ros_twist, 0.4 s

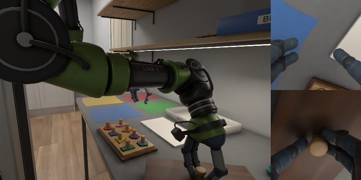R 324 -258 871, 0 0 -100, 3 100 0, 19, tips 0 -20 145, 12 17 147, -12 17 147. L 451 301 903, 0 0 -100, 43 -90 0, 50, tips 0 34 145, 12 -33 147, -12 -33 146. Base. Camera 26 -508 1147, 43 88 -20, 90 -43 1

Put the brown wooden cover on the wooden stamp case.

right_twist: {linear: {x: 0.000, y: 0.000, z: 0.000}, angular: {x: 0.00, y: 0.00, z: 0.00}}
right_gripper: {position: 0.008}
right_thumb: {thumb_x: 0.000, thumb_y: 0.011, thumb_z: 0.002}
right_index: {index_x: 0.000, index_y: -0.013, index_z: 0.000}
right_middle: {middle_x: 0.000, middle_y: 0.001, middle_z: -0.002}
left_twist: {linear: {x: 0.000, y: 0.000, z: 0.000}, angular: {x: 0.00, y: 0.00, z: 0.00}}
left_gripper: {position: 0.050}
left_thumb: {thumb_x: 0.000, thumb_y: 0.000, thumb_z: 0.000}
left_index: {index_x: 0.000, index_y: 0.000, index_z: 0.000}
left_middle: {middle_x: 0.000, middle_y: 0.000, middle_z: 0.000}
cmd_vel: {linear: {x: 0.000, y: 0.000}, angular: {z: 0.000}}
